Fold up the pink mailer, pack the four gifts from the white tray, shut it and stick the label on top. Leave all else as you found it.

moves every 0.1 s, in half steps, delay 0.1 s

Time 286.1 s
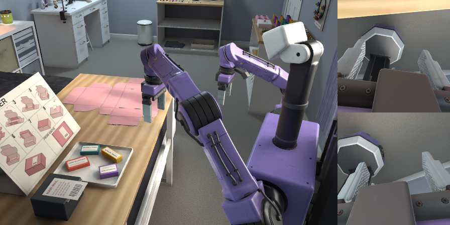C529 R563658561500600500543500590094e639639553 L487639492500600500543500590094e519592414

hold
R500496500 L500496500
R500488500e500490500 L500490500e500490500
R500476500e500476500 L500478500e500476500
R500462500e500462500 L500464500e500460500
R501450498e500448500 L501448498e500448500
R501436498e497442501 L501436498e500442500
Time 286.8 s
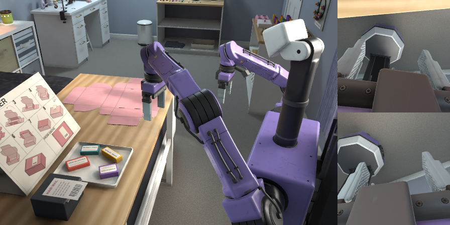C529 R563656561500600500543500590094e639637553 L487636492500600500543500590094e519590415

R499428497e495438502 L501426498e502440501
R498430499e495440502 L500430500e502440501
R498434499e497440501 L500434500e502440501
R500438500e499440502 L498438499e500440500
R500438500e500440500 L498438499e500440500
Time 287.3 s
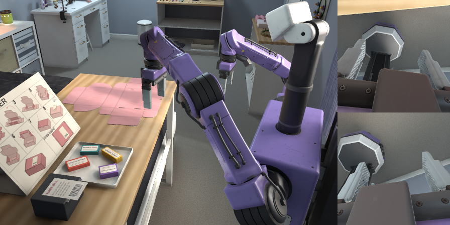C529 R563643561500600500543500590094e638626553 L487624492500600500543500590094e520579415

R500440500e500440500 L498440499e500440500
R500440500e500440500 L500440500e500440500
R500438500e500440500 L500440500e500440500
R500440500e501440498 L500442500e500440500
R500440500e500440500 L500440500e500440500
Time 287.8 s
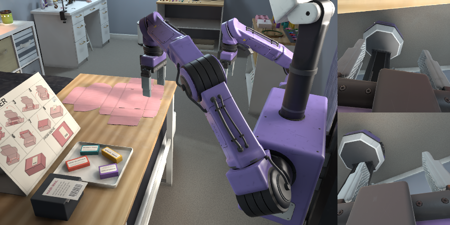C529 R563632561500600500543500590094e638614553 L487612492500600500543500590094e520567415

R501440498e500440500 L500440500e500440500
R501440498e501438498 L500440500e500440500
R501438498e500440500 L500438500e500440500
R500438500e500438500 L501438498e500440500
R500442500e500440500 L501442498e500440500
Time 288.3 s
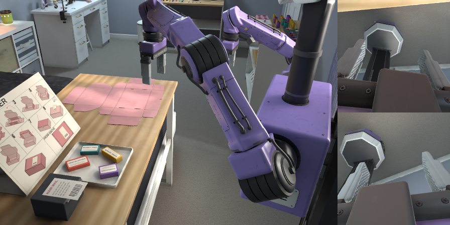C529 R564621561500600500543500590094e638603553 L487601492500600500543500590094e520556415

R500442500e500442500 L501442498e500440500
R500442500e500442500 L500444500e500440500
R500444500e503440499 L500446500e498440499
R500454500e506440497 L500454500e496440498
R500466500e506454497 L500466500e496454498
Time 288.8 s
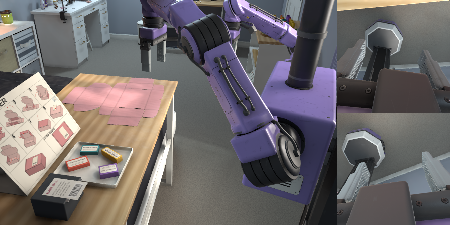C529 R564610561500600500543500590094e638592553 L487590492500600500543500590094e520545415

Le498470499
hold
R500496500
hold
hold
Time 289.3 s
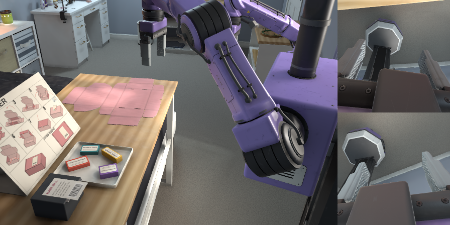C529 R564605561500600500543500590094e639586553 L487586492500600500543500590094e519539414

hold
R457528486500498500493 L486540472500498500493
R415558473500496500485 L470582445500496500485
R376584461 L454620421
R356596455500496500493 L445636412500496500493
R351600452500494500500 L445642407500496500500e457498436
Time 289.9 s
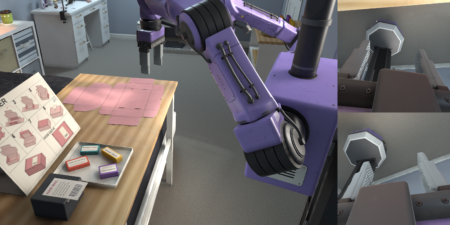C529 R555612559500600500542500591079e632588556 L484595486500600500541500591079e517537409

R351600452502494501493 L450642407500496500493e454508441
R355600454502494501500 L452642408500494500500e450516448
R354600451501494503492 L452642408500494500492
R354602451 L450642407
R352602450501494503493 L450644407500496500493
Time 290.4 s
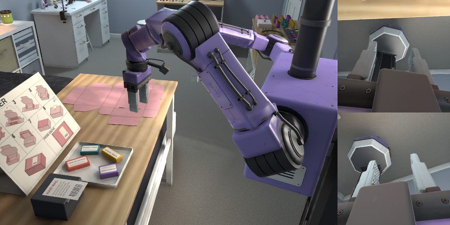C529 R528630550501600500539500592057e607597561 L474622469500600500538500592057e509538398

R353602453 L450642407500496500500
R361598455502494501500 L453636414500496500500
R395572467e404546462 L465600434500496500500
R439544479 Le474524489
R473518490
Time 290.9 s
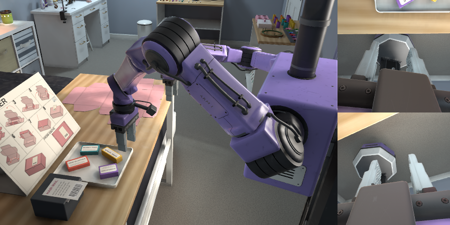C529 R501649542501600500536500593050e583607555 L465648452500600500536500593050e500544394

hold
hold
L500500500
hold
hold
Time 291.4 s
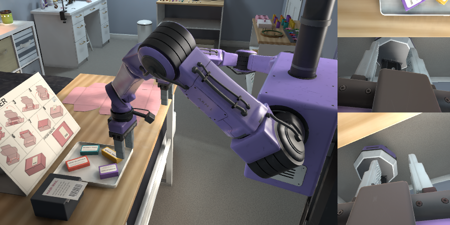C529 R498651540500600500535499594050e580609554 L464651450500600500536500593050e498546392

R500498500
R500498500 L500500500
hold
hold
L498500499
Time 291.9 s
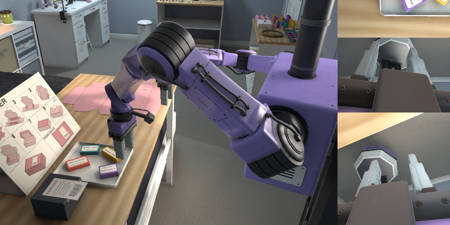C529 R498651540500600500535499594050e579609554 L464651450500600500535500594050e498546392

B500500495
B500500487
B500500475
R503500504 L501498503 B500500465
B500500455
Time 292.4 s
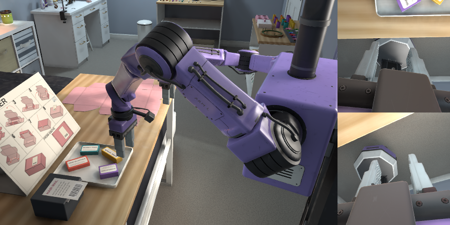C529 R501651543500600501538499592050e583609554 L465651454500600500538500592050e497546395

L503500504 B500500446
L501500503 B500500438
R502500501 B500500431
B500500426
R504500502 L502500501 B500500420
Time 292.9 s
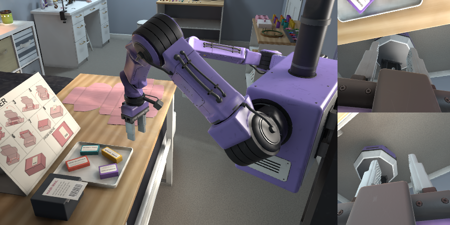C529 R526651559501600500555499584050e608609554 L473651479500600500555500583050e494546415

B500500416
R503498499 B500500413
B500500413
B500500412
R501500498500502500500 B500500413
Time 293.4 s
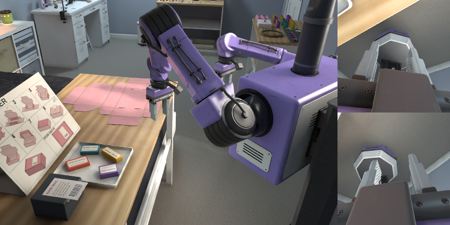C529 R568651574501600500577500564050e645609545 L494651512500600500577500564050e495546445

B500500415
B500500419
B500500424
R498498499 B500500430
B500500438
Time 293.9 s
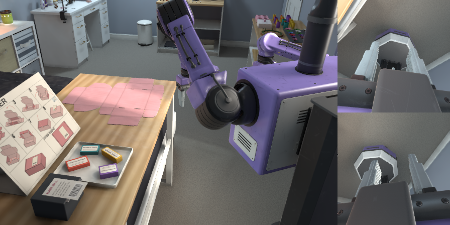C529 R612651575500600500592500539050e678609525 L523651538500600500592500539050e505546473

B500500446
B500500455
R497500501500498500500 B500500463
L498500499 B500500473
R496500500 B500500484
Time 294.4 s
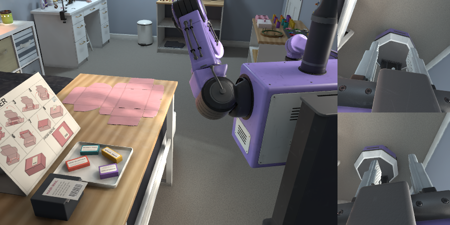C529 R639651570500600500598500521050e694609509 L545651549500600500598500522050e515546488

R496500500 L496500498 B501500494
B505500500
B512500501
B520500501
B528500500
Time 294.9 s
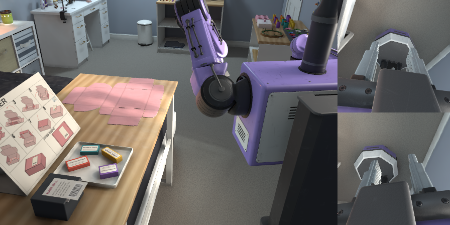C529 R642650570500600500598500519050e696609508 L548651551500600500598500519050e516546492

L500502504 B536500500
B544500500
B550500500
B556500500
B561500500
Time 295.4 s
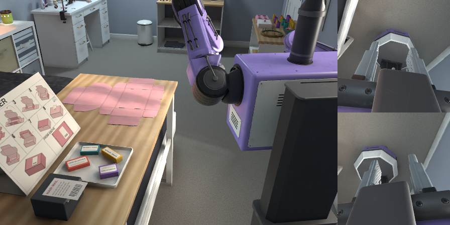C529 R640651589500600500598500519050e694609527 L545651570500600500598500519050e514546511

B566500501
B570500501
R499500502 B574500501
B576500500
B578500500
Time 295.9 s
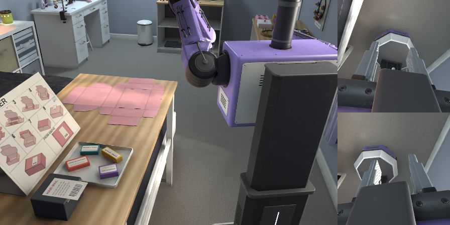C529 R636651622500600500598500519050e690609560 L542651603500600500598500519050e511546544

B578500500
B578500500
B577500500
B575500500
B572500501
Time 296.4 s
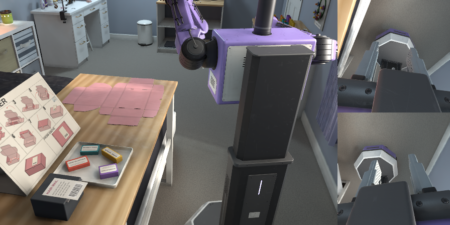C529 R632651661500600500598500519050e686609599 L537651643500600500598500519050e506546583

B568500501
B564500501
B559500500
B554500500
B548500500
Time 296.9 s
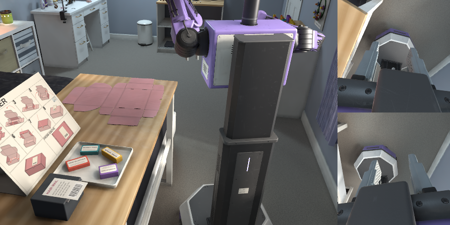C529 R627651695500600500598500520050e682609632 L533651676500600500598500519050e502546616

B540500500
B533500500
B525500500
B517500500
B509500500
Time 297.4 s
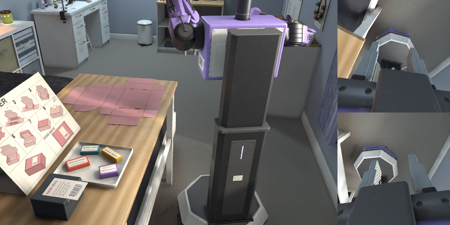C529 R625651714500600500598500520050e680609652 L531651696500600500598500519050e500546635

B503500502
B500500508
B499500517
B500500526
R495500502 B500500534
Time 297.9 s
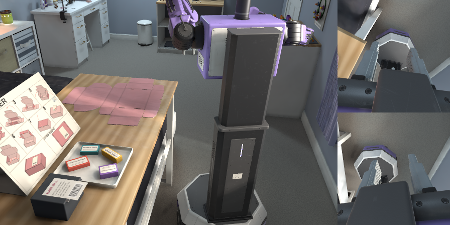C529 R623651717500600500598500522050e678609656 L529651696500600500598500521050e499546636

L495500502 B500500542
B500500550
B500500557
B500500564
R497500501 L498500499 B500500570
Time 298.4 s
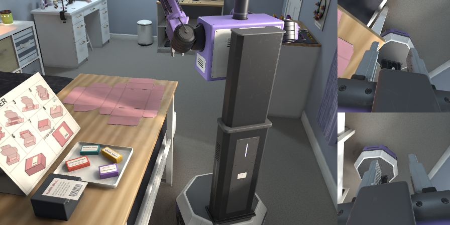C529 R600651722500600500593500536050e664609670 L510651687500600500593500536050e490546623

B500500575
B500500579
L499500497 B500500583
B500500587
B500500589
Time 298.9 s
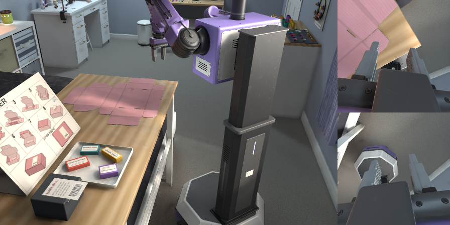C529 R559651723500600500581500559050e635609689 L482651665500600500581500559050e480546598

L499500497500498500500 B500500590
B500500590
B500500590
B500500589
B500500586
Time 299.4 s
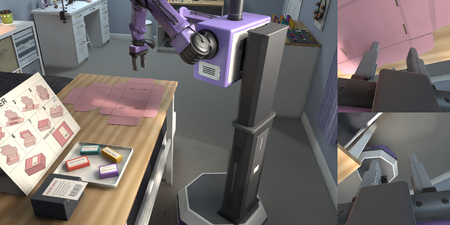C529 R514651709500600500558500581050e597609701 L458651631500600500558500581050e477546566

B500500583
B500500579
B500500575
L501500503 B500500570
B500500564
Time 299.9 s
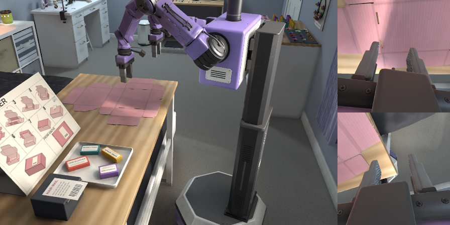C529 R478651685500600500533500594050e559609701 L447651594500600500532500595050e483546537

B500500557
R502500501 B500500549
B500500542
B500500534
R502500501 L501498503500502500500 B500500526
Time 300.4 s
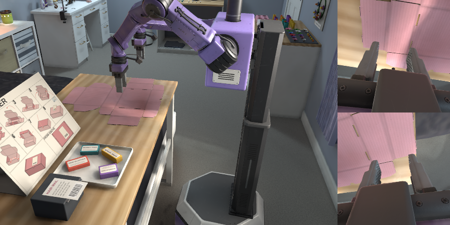C529 R458651664500600500514500599050e535609695 L445651569500600500514500599050e491546520

B500500516
R503500504 B500500508
L501500503
hold
hold
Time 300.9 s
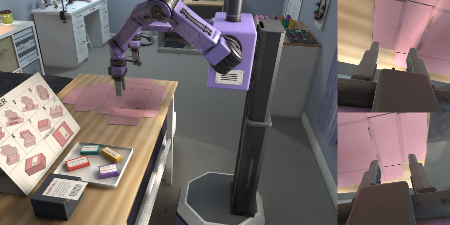C529 R454651658500600500509500600050e529609692 L445651562500600500509500600050e494546515

hold
hold
R471526503497500501500 L471524516503500499500
R441552505496500500500 L442550532504500500500
R415576507493502501500e451536444 L416574546507502499500
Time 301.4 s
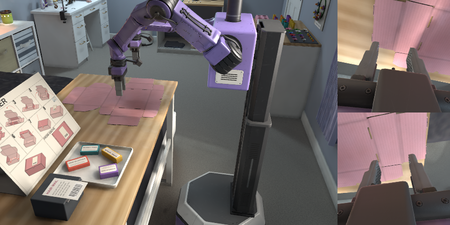C529 R454651658500600500509500600050e529609692 L445651562500600500509500600050e494546516

R400588508493502501500e442538430 L403586550507502499500
R406596506492502502500e447540426 L405594551509502500500
R418602506492502502500 L415600548509502500500
R439610504492500502500 L435612536509502500500
R458616502494500503500 L456618526508500502500
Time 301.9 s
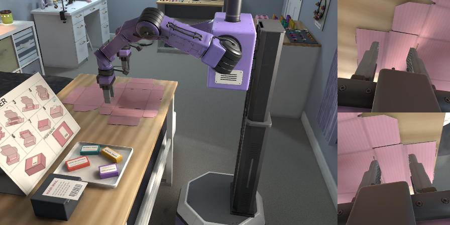C529 R437667659500600495510505599050e519615680 L428667571501600505510495599050e483566524

R475598500 L475602516506500501500
R488572498498500504500 L488574510
R496544498e499518486 L495546504
R501530498e501516489 L501530503
hold
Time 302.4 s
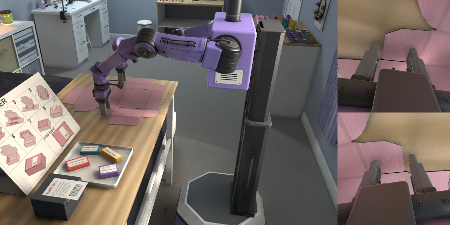C529 R432684659500600492510508599050e515619672 L423684574502600508510492599050e480584529

R500512500 L499510502
hold
hold
hold
R498506495 L500508504503500499500
R498504490 L502504508
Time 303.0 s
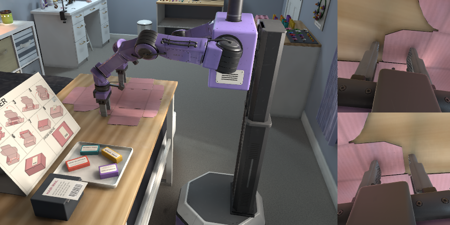C529 R432685659499600492510508599050e515620671 L423685574501600508510492599050e480585530

R498502483 L503504515
R496502478 L504504522
R498496478 L504498522
R499488486 L502490517
R498474490 L502476513
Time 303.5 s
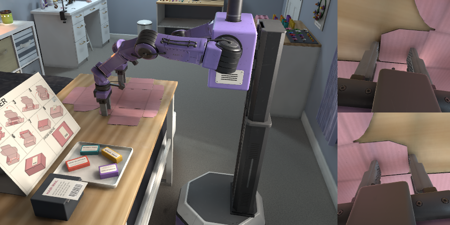C529 R432685657499600493510508599051e515620671 L423685576501600508510492599051e480585531

R498460487 L503460515
R497444476496500500500 L504446522504500500500
R496436466493500501500e496488503 L505436532507500499500
R494434452487500502500 L507434547512500499500
R492438439481500501500 L508438561517500498500
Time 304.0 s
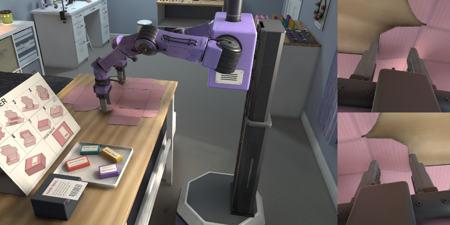C529 R432678655499600492511508599053e515618672 L423678578501600508510492599052e481580531

R491448427476500503500 L509448573522500496500e504486493
R489460419471498503500 L511460581527500496500e499498493
R489478415471498503500 L512478588530500495500
R489494410471498503500 L512494588530500495500
R488512412471500503500e494522477 L512514588528500495500
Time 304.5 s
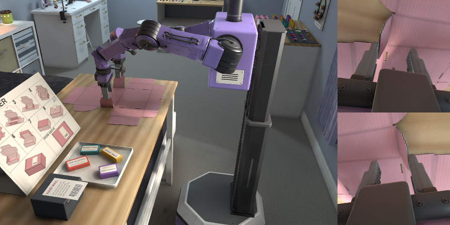C529 R430667644498598480510520597051e513616671 L424667589501598520510480598051e481577531

R489530419474500502500e496528473 L510532583525500495500
R490554438e500532470 L508556566
R493574458e502532471 L506576544
R494574477e502526476 L500574525
R501570489e504524480 L504568509
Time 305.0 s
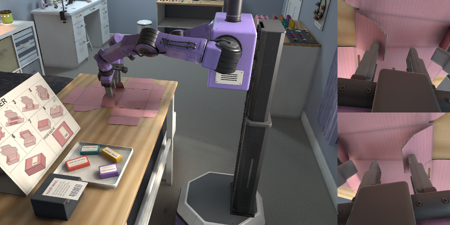C529 R428672630497594467510533594050e512620666 L426672603503594533510467594050e481585535

R503550499 L502550501
R503524504 L501524498
R501478512 L498480490
R502436522 L498438478
R503404536507500499500 L496406461493500501500
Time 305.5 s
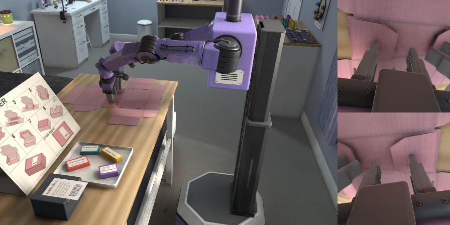C529 R429681629497594466510534594050e513623664 L426681604503594534510466594050e481592537

R509396550514500499500 L497396446486500501500
R528416574517500498500 L511414420483502502500
R552442594517500498500 L528440397484500500500
R582470596514500499500 L557468390486500501500
R607486584513500498500 L586484394487500500500e524402422
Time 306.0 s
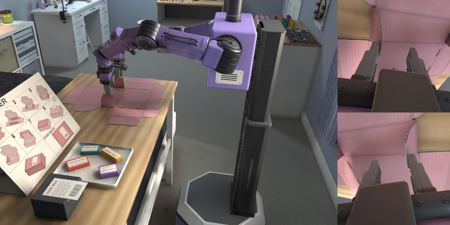C529 R431664639497596473510527596050e515615674 L427665594502596527510473596050e481574528

R627498559513500498500 L613496413487500500500e532406440
R640506539511500497500 L629502429487500500500e538410459
R646510524511498497500e609494581 L639508440487500500500e544414481
R649514519511498497500e609490572 L640512446487500500500e548420496
R646522515511500497500e607486562 L638522449487500500500
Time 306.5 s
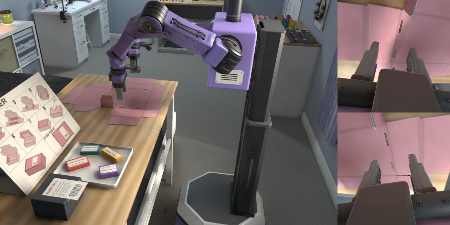C529 R453663651497598481510519598050e533614693 L446663578501598519510481598050e487556518

R643534513512500495500e603482553 L634534454487500500500
R625562508512500495500e588488538 L618562461487500500500
R603582503511500497500e570504522 L599582472488500501500
R568574500508500498500e544508510 L567572481491500500500
R537548499 L535548489
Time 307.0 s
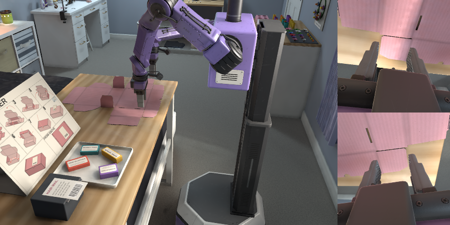C529 R479670654498599489511511599050e551612703 L470671570501599511510489599050e494547524

L514520496
hold
hold
hold
hold
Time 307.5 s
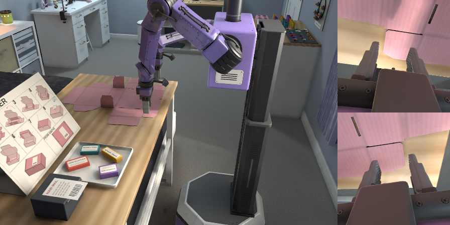C529 R483676654499600491511509599050e554613703 L474677569501600509510491599050e494548529

R500500500
hold
L502498501
hold
hold
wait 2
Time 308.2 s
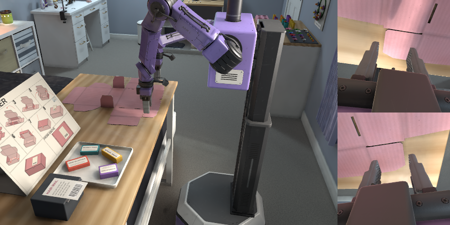C529 R483677654499600491511509599050e554613703 L475676569501600509510491599050e494548529

R501530498 L499530502
R499556497 L498556504498502499500
R500564496 L499564506
R498550492 L499550511
R499528486 L500528516
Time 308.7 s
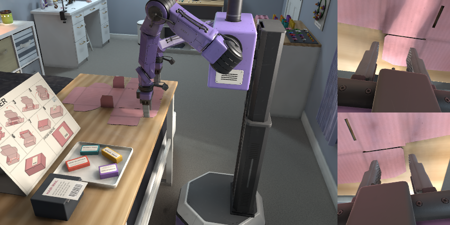C529 R483683653499600491511509599050e554615703 L474683569502600508511492599050e492552533

R499510481 L504510518
R499498481 L503498515
R499490486 L504490514502500501500
R498476490 L501476512
R499460488e499494502 L501462514
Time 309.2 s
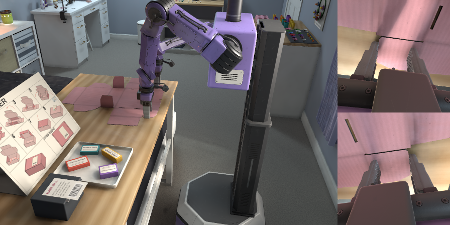C529 R483685651499600492511508599052e552616702 L475685571501600507511493599052e492554536

R501446478496498500500 L504446522504500500500
R498438465493498501500 L504438531507500499500
R496434452488500501500 L505434546513500498500
R494438440481500501500 L506436560517500498500
R492446426476500503500e485504494 L507444572524500497500
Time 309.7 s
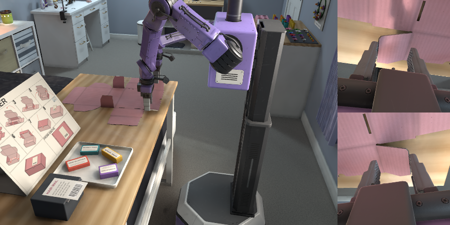C529 R483674648499600491511509599053e551614702 L475675575501600509510491599053e495548533

R492460418471498503500 L508458582529500497500
R490476413470498502500 L509476589531500496500
R491494411470498502500 L510492592531500496500
R490512413470500502500 L509512589530502495500
R491532420474500502500 L508532582525502495500
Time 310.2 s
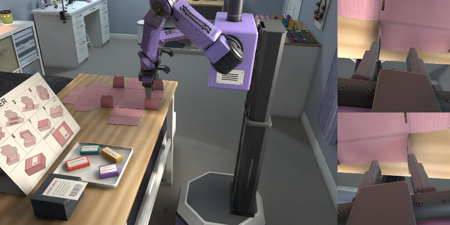C529 R481666633497597476510524597050e547615701 L477666589502597524510476596049e495546529

R493556437481500501500e494542481 L506556565
R494574456e498546478 L504576543510500498500
R497572476e503540481 L502574526
R501568489 L504568509
R503550499 L503550499
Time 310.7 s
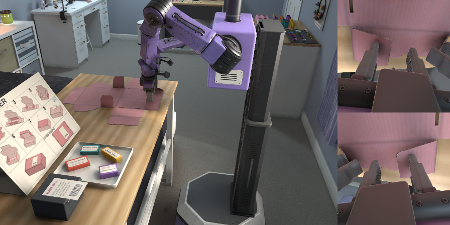C529 R480677624497594466510534594050e545622697 L477677600504594533510467594050e490556534

R501524503 L499524497502500501500
R499478511 L497478489
R502436522 L498436478500500500500e512456456
R503406536507500499500 L495406463493500501500e526430443
R506396548514500499500 L495394450486500501500
